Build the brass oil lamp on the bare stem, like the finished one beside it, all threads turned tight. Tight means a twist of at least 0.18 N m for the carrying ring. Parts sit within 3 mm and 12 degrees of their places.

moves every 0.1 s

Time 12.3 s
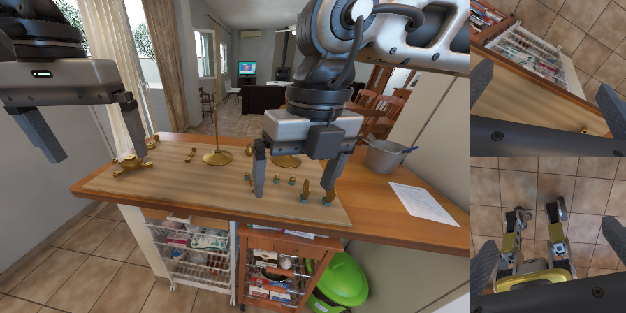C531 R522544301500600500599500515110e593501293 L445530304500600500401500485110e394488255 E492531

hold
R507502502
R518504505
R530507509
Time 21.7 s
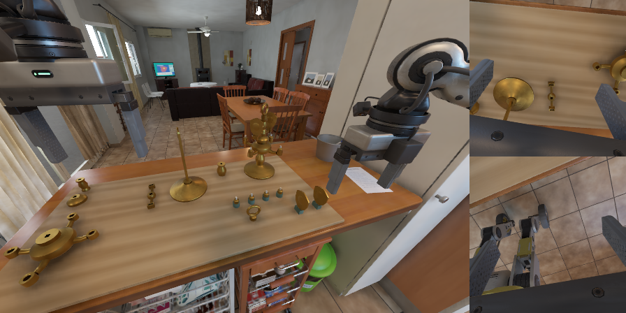C531 R561554314500600500599500515110e618520274 L445530304500600500401500485110e394488255 E492531

hold
E501500
E514500
E542501
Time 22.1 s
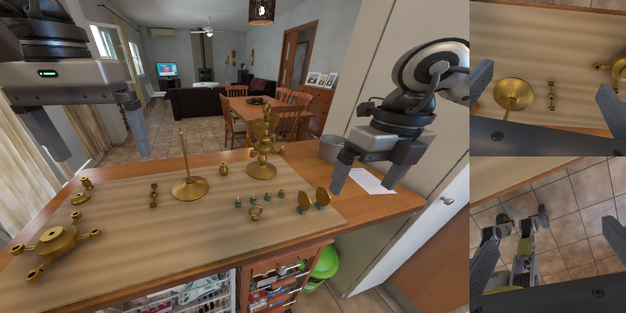C531 R564554312500600500599500512110e619520270 L448530305500600500401500488110e395488258 E494531

E572502
E593502
E592502
E570502
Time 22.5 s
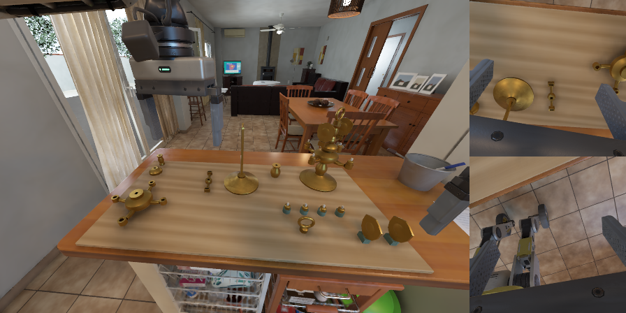C531 R590554282500600500597500475110e626520223 L479530318500600500403500525110e412488294 E515531

hold
hold
hold
hold
hold
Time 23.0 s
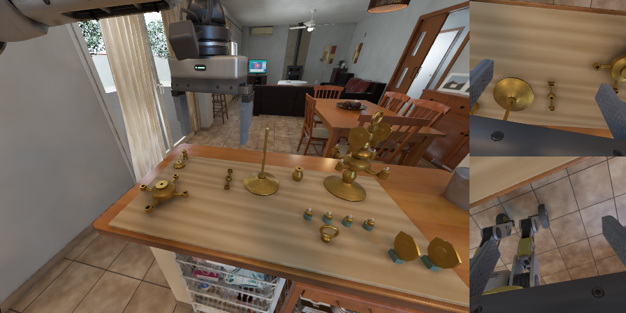C531 R594554274500600500594500466110e625520212 L487530320500600500406500534110e419488301 E520531

hold
hold
L499490496
L499479491
L499469487
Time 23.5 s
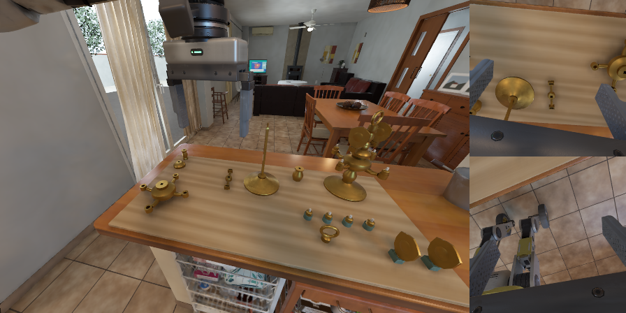C531 R594554274500600500594500466110e625520212 L487524317500600500406500534110e419486300 E520531

L499464485
L499460483e506484486
L498459483e507483485
L498460483e508485486
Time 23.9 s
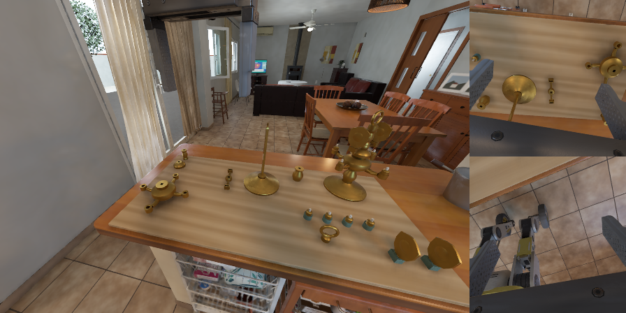C531 R594554274500600500594500466110e625520212 L487508311500600500406500534110e422480295 E520531

L499463484e509486487
L499470487e508486486
L499478491e505486483
L499488495e503491488
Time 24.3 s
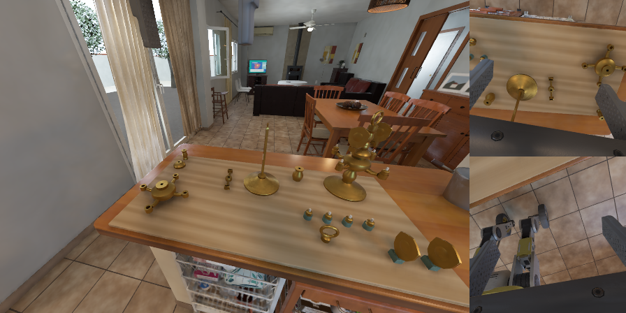C531 R594554274500600500594500466110e625520212 L486495305500600500406500534110e425474288 E520531

Le501497495
hold
hold
hold
L501500501500498499500
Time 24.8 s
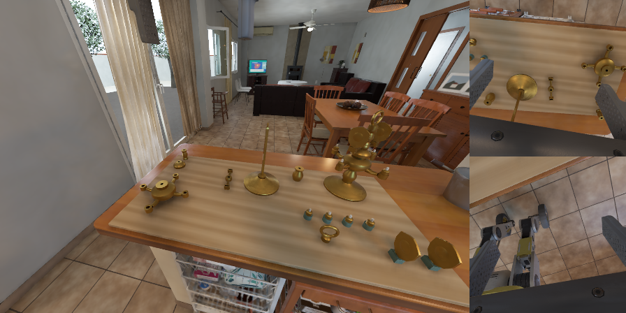C531 R594554274500600500594500466110e625520212 L486494305500600500406500534110e425473287 E520531

L502501504500494497500
L502501508500488495500
L503501511499482493500
L504501515498476490500
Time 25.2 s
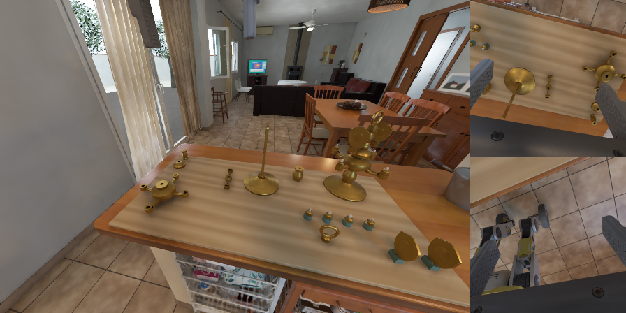C531 R594554274500600500594500466110e625520212 L487494307505600500402505521110e423474287 E520531

L505501520497471488500
L505501524496467486500e488504498
L504500527494463484500e486505497
L502498529492460483500e484507499
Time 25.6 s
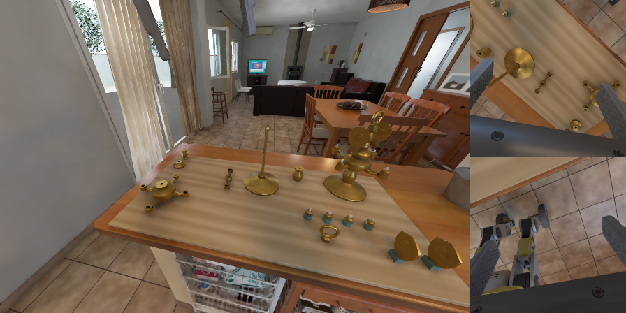C531 R594554274500600500594500466110e625520212 L489494318527596502409527467110e418476287 E520531

L501498533490458482500e484508500
L499497536488458481500e484508499
L496497537487458480500e484509499
L493496537486460480500e484510499
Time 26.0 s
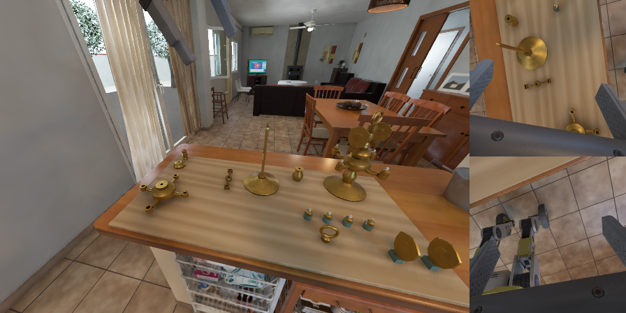C531 R594554274500600500594500466110e625520212 L488493333550586511458536417110e411480287 E520531

L491496536485463480500e485510499
L490496534485466480500e487509499
L489497531486469482500
L489498527487474484500
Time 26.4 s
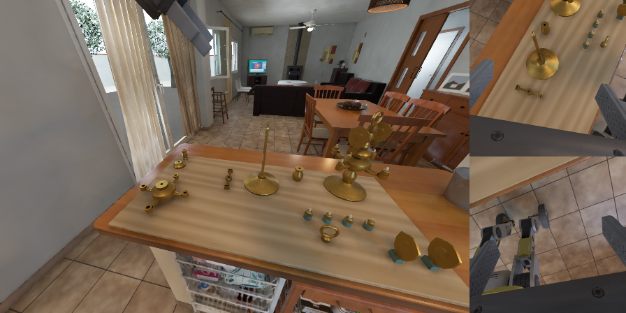C531 R594554274500600500594500466110e625520212 L484491348564573524515519403110e406484287 E520531

L490499522489479486500
L492499517492484489500
L494499511495489493500
L497500505497495497500
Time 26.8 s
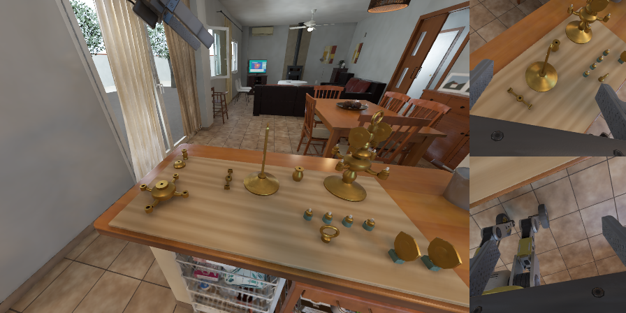C531 R594554274500600500594500466110e625520212 L480491356569565532541501409110e403486286 E520531

L499500502499498499500
hold
hold
L505505487500499500483e492505497
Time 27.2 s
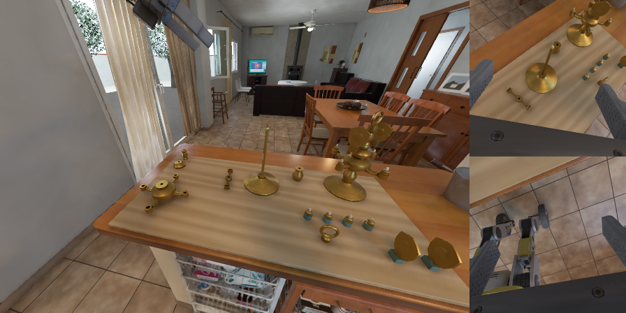C531 R594554274500600500594500466110e625520212 L480491357569564533543500410110e403486286 E520531

L511512474500498500464e485511495
L518520469500496500500e485514498
L525528471500495500492e489514503
L531536479500495500500e497512510
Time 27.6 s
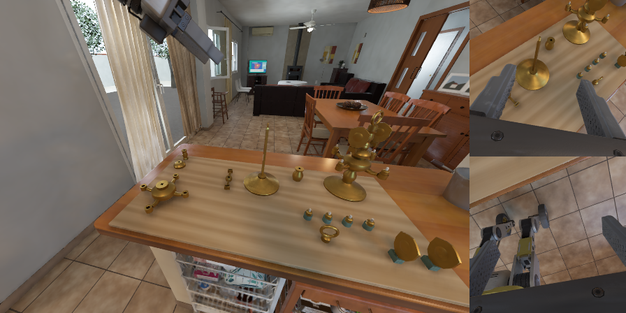C531 R594554274500600500594500466110e625520212 L486498346568564536547500412066e397492286 E520531

L534540488500495500500e505509516
L535542496499495500500e512507521
L535542501499495500500e517505523
L535542505500496500500e522499521
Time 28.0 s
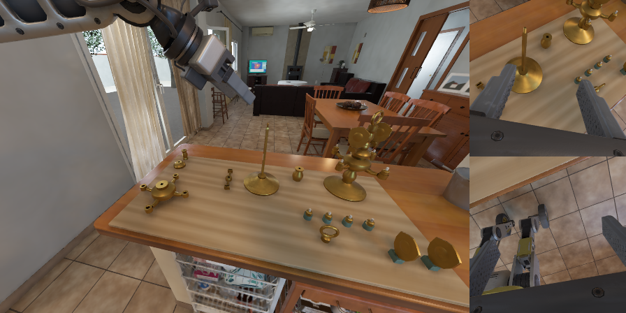C531 R594554274500600500594500466110e625520212 L503518342564565542555500416066e401495294 E520531

L534542506500496500497e527492517
L534542506500496500497e532488516
L534542507500495500500e537489516
L534543507500495500500e539498521
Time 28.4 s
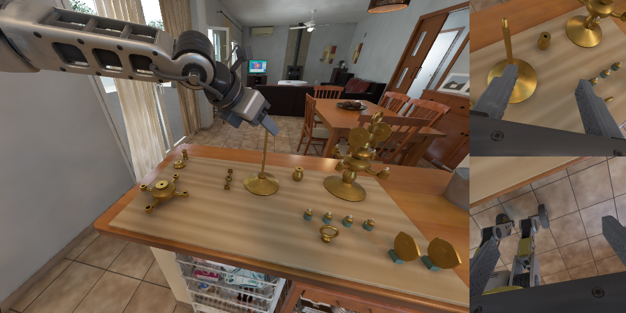C531 R594554274500600500594500466110e625520212 L518536345561565545560500420063e415491302 E520531

L534543508500495500500e540509525
L534542509500495499500e542513525
L533541511501495499500e543516522
L533540514501495500500e543520520
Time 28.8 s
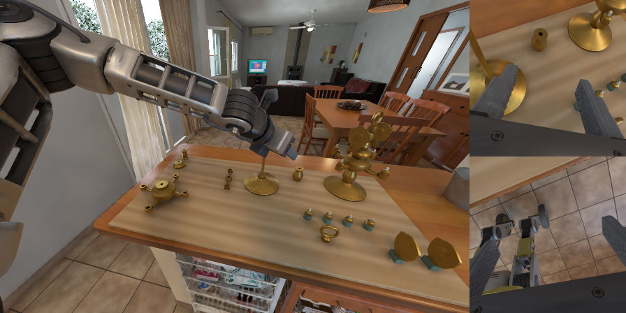C531 R594554274500600500594500466110e625520212 L533555348558564549565500424063e434496313 E520531

L532540519500495500500e543525518
L530539524500495500500e541527515
L528538529501495500500e539530512
L526535533501494500500e537530508
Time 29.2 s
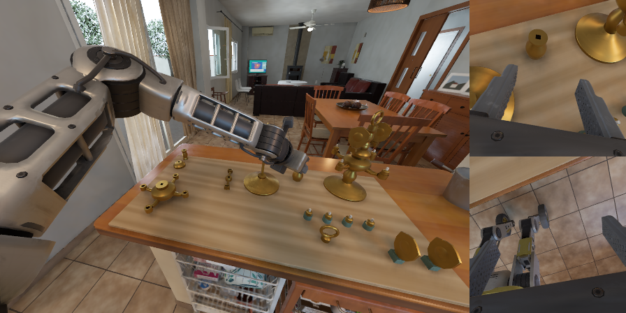C531 R594554274500600500594500466110e625520212 L547573358555565553570500428063e452508320 E520531

L523532535501494500500e535528504
L518525532501496500500
L512517527501497500500
L505508517
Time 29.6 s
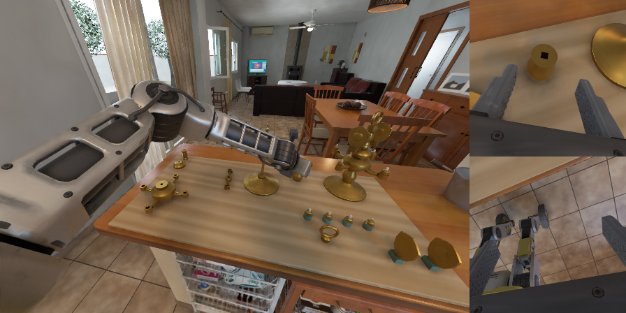C531 R594554274500600500594500466110e625520212 L556584370552564556574499433063e465519321 E520531

L500502507
hold
hold
hold
hold
